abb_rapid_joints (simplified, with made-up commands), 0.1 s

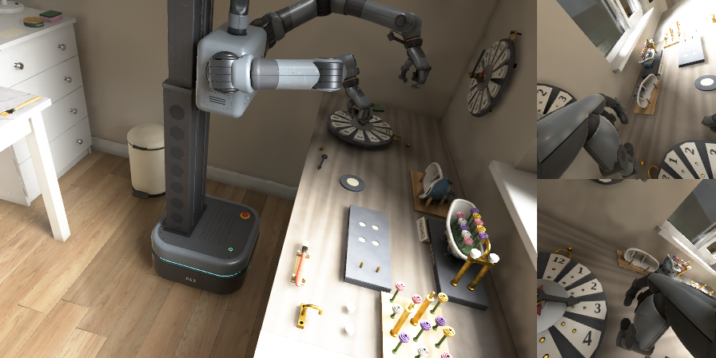R joints 101 15 -89 93 71 -97 130, 523 139 877, 0 0 -100, 84 -54 0, 10, tips 17 28 108, 26 65 109, 6 44 75, -13 40 67. L joints 110 69 -99 81 127 -55 -19, 681 216 1033, 1 0 -100, -70 71 -1, 19, tips 17 -22 107, 26 -71 109, 6 -44 74, -13 -40 66. Torso joints 529. Base. Camera 389 -1237 1530, -9 79 -60, 96 22 15
T_ROB_R: MoveAbsJ [101.5,15.1,-89.2,92.6,71.1,-96.7,130.5], v10, fine, tool0;
T_ROB_R: g_MoveTo 10.1;
T_ROB_R: Set_thumb [17.0,27.5,107.7];
T_ROB_R: Set_index [25.6,64.8,109.1];
T_ROB_R: Set_middle [5.6,43.5,74.5];
T_ROB_R: Set_ring [-13.1,40.0,66.6];
T_ROB_L: MoveAbsJ [110.0,69.4,-98.8,80.9,127.4,-54.6,-19.0], v10, fine, tool0;
T_ROB_L: g_MoveTo 19.4;
T_ROB_L: Set_thumb [17.2,-21.7,107.3];
T_ROB_L: Set_index [26.2,-71.5,109.0];
T_ROB_L: Set_middle [5.6,-43.6,74.4];
T_ROB_L: Set_ring [-13.1,-40.5,66.3];
Set_torso [529.5];
Set_base [0.0,0.0,0.0];

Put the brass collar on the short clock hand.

T_ROB_R: MoveAbsJ [101.4,15.9,-89.2,94.0,70.8,-96.5,130.4], v60, fine, tool0;
T_ROB_R: g_MoveTo 11.4;
T_ROB_R: Set_thumb [17.0,26.1,107.7];
T_ROB_R: Set_index [25.6,66.8,109.1];
T_ROB_R: Set_middle [5.6,43.6,74.4];
T_ROB_R: Set_ring [-13.3,39.9,66.0];
T_ROB_L: MoveAbsJ [110.1,69.5,-98.9,81.1,127.3,-54.6,-18.8], v20, fine, tool0;
T_ROB_L: g_MoveTo 20.0;
T_ROB_L: Set_thumb [17.1,-21.8,107.5];
T_ROB_L: Set_index [26.2,-71.8,109.1];
T_ROB_L: Set_middle [5.6,-44.0,74.2];
T_ROB_L: Set_ring [-13.2,-40.5,66.4];
Set_base [0.1,0.0,0.0];
